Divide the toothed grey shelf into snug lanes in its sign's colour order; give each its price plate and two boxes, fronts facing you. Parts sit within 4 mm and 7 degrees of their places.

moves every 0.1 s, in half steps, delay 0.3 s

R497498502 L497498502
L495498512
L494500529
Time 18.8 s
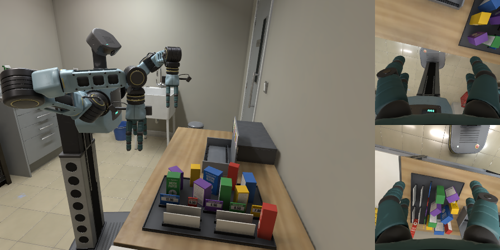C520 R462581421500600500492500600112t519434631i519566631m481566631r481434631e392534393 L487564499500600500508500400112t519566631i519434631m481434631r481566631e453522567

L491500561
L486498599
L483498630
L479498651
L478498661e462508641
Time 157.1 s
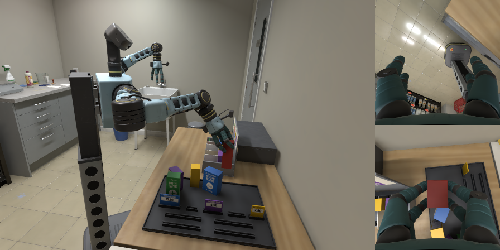C520 R548593450557581486478499403027t519478630i519521631m481522631r481478631e466551399 L450557632500600500543500410112t519566631i519434631m481434631r481566631e382536636

R485480678e653540615
R497480678501496502500
R506478677500496500500
R512478676502496499500
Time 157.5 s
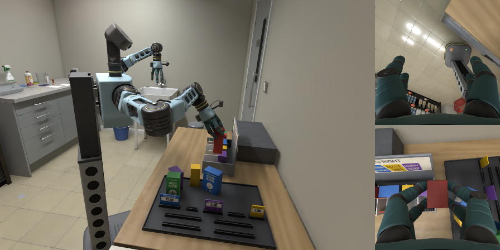C520 R543590477558581488480500402027t519478630i519521631m481522631r481478631e488558412 L450557632500600500543500410112t519566631i519434631m481434631r481566631e382536636

R514480675502494499500e583484662
R513484669e562464654
R514490654501494497500e541458643 Le500500500
R510500619
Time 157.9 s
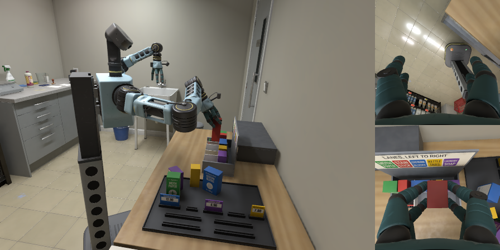C520 R545587505557581489481500402027t519478630i519521631m481522631r481478631e507561437 L450557632500600500543500410112t519566631i519434631m481434631r481566631e382536636

R508512581
R504514542
hold
hold
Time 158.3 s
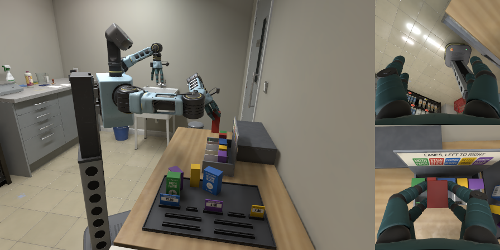C520 R547587527558581489483499401027t519478630i519521631m481522631r481478631e512556457 L450557633500600500543500410112t519566631i519434631m481434631r481566631e381536636

hold
hold
hold
hold
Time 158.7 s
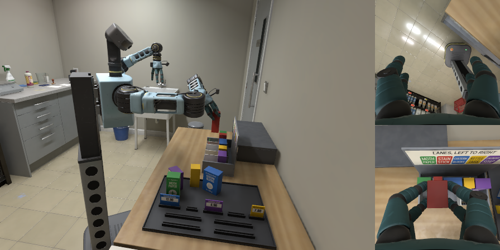C520 R547588529558581490484500401027t519478630i519521631m481522631r481478631e512556459 L450557632500600500543500410112t519566631i519434631m481434631r481566631e381536636

hold
R499498494
hold
hold
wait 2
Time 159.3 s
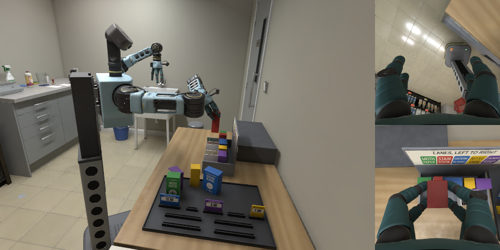C520 R547588529558581490484500401027t519478630i519521631m481522631r481478631e512556458 L450557632500600500543500410112t519566631i519434631m481434631r481566631e381536636

R495506499500502500500
R491514501497504499500
R491538501
R493560500
R496574498
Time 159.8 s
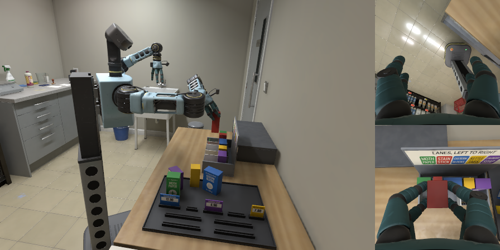C520 R547589529558581490483500401027t519478630i519521631m481522631r481478631e512556458 L450557632500600500543500410112t519566631i519434631m481434631r481566631e381536636

R496574498
R498558497
R496542498
R496530498
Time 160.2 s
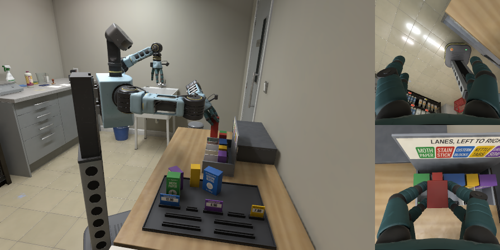C520 R546599529558580488482499402027t519478630i519521631m481522631r481478631e512560459 L450557632500600500543500410112t519566631i519434631m481434631r481566631e381536636

R497526499
R499528498
R498534497
R498544497
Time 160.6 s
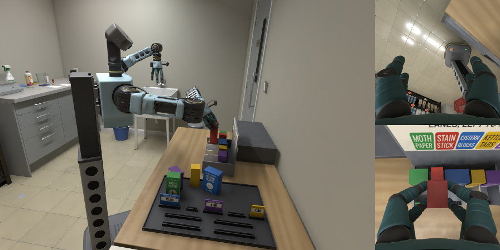C520 R546605529558580488482499402027t519478630i519521631m481522631r481478631e512563459 L450557632500600500543500410112t519566631i519434631m481434631r481566631e381536636

R498552497
R498554497
R498550497
R498540497
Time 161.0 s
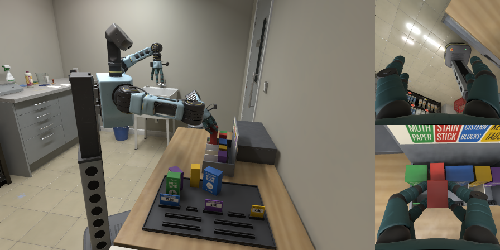C520 R546612529558580488482499402027t519478630i519521631m481522631r481478631e512566459 L450557632500600500543500410112t519566631i519434631m481434631r481566631e381536636

R498532497
hold
hold
R498502497
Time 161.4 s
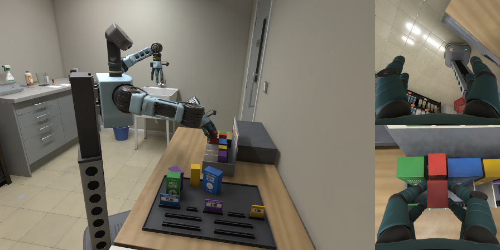C520 R546619529558580488482499402027t519478630i519521631m481522631r481478631e511569459 L450557632500600500543500410112t519566631i519434631m481434631r481566631e381536636

hold
hold
hold
Rt500503499i500494498m500494498r500506498
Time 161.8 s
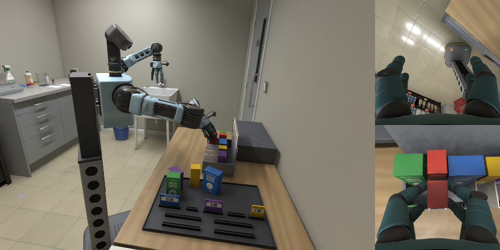C520 R546620529558580488482499402027t519479630i519522631m481522631r481479631e511569459 L450557632500600500543500410112t519566631i519434631m481434631r481566631e381536636

Rt499500500i500499500m500499500r500499500
Rt500498500i500502500m500502500r500498500
Rt500497500i500504500m500504500r500497500
Ri500503500m500503500
Rt500498500
Ri500501500m500501500r500498500
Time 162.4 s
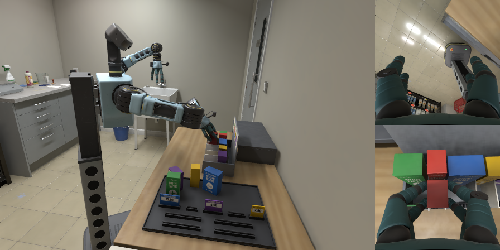C520 R546620529558580488482499402031t518476630i519524631m481524631r481476631e511569459 L450557632500600500543500410112t519566631i519434631m481434631r481566631e381536636

Rt500498500i500501500m500501500
R499490498
R499476498i500501500m500501500
R499448498r500499500
R499414498
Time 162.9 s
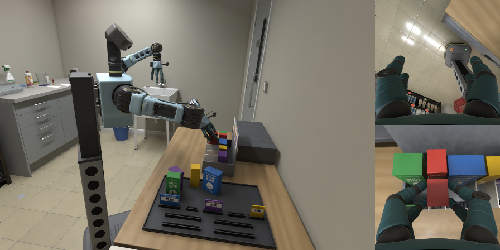C520 R546620529558580488482499402036t518474630i519526631m481526631r481474631e511569459 L450557632500600500543500410112t519566631i519434631m481434631r481566631e381536636

R497390490501500502500
R490378476502500503500
R480398442501500509500
R468432401502498515500
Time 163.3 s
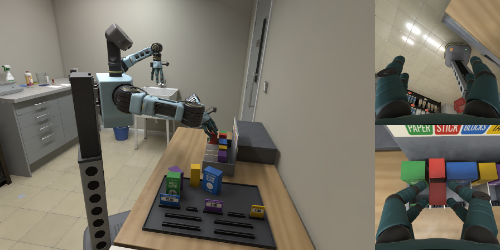C520 R546609529558580489482499402037t518473630i519526631m481526631r481473631e512565458 L450557632500600500543500410112t519566631i519434631m481434631r481566631e381536636

R456472366503498521500t500491500i500509500m500509500r500491500
R446504344505496525500
R444522336504498527500
R438530335503496529500
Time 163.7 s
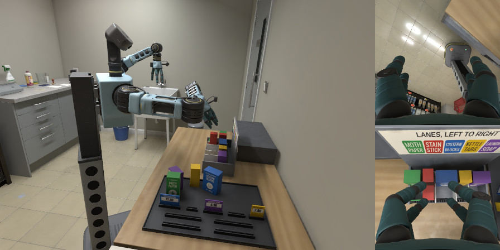C520 R542597517553584491484499401040t518472630i519528631m481528631r481472631e510560446 L450557633500600500543500410112t519566631i519434631m481434631r481566631e381536636

R436532336504498530500
R431532339504498530500
R426532342504498530500
R422532342503496529500
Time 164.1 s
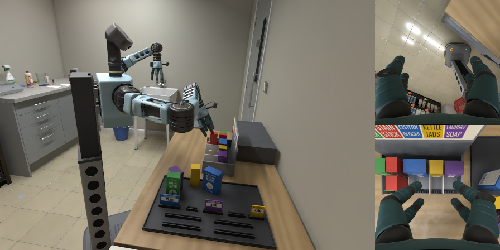C520 R533600491541591494486500401054t518464630i519535631m481535631r481465631e496559420 L450557632500600500543500410112t519566631i519434631m481434631r481566631e382536636

R416532345503496529500e320466413
R413532347503496529500
R409532352503498529500
R406532355504498530500e324472480
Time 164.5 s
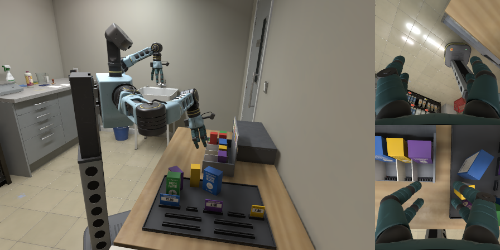C520 R522606467527596497488500401055t518464630i519535631m481535631r481465631e471554401 L450557632500600500543500410112t519566631i519434631m481434631r481566631e382536636

R405532361503498529500e337476498
R408530366502498527500e356478512
R419526385502498524500e387484517
R437520412501498518500
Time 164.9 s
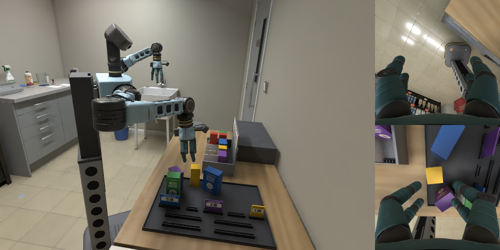C520 R508611444512599499490500400055t518464630i519535631m481535631r481465631e442549396 L450557632500600500543500410112t519566631i519434631m481434631r481566631e382536636

R458514444501498513500
R477508469
hold
hold
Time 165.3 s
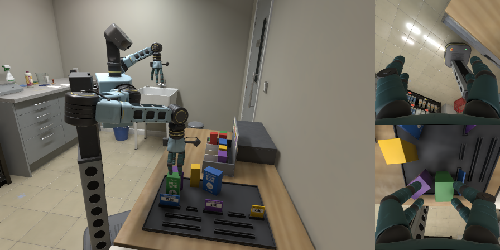C520 R497614428501600500492500400055t518464630i519535631m481535631r481465631e427547398 L450557632500600500543500410112t519566631i519434631m481434631r481566631e382536636

hold
hold
hold
hold
hold
